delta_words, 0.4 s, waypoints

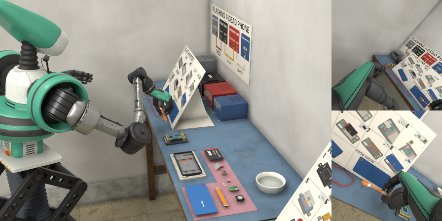R -41 765 1656, -1 100 8, 99 -1 16, 7, tips 15 36 124, 23 57 126, 6 59 125, -10 42 56, -22 42 51. L -420 682 1879, 92 27 -28, -29 -1 -96, 96, tips 15 12 123, 21 -106 124, 4 -106 125, -13 -107 122, -28 -104 102. Base. Camera 842, -2 42 91, 100 4 0

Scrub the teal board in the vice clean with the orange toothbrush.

R right 35 up 14 near 99 tipnear 1 close 7t502515494i498491497m500493497r500499501l500500500 L right 0 B500500500
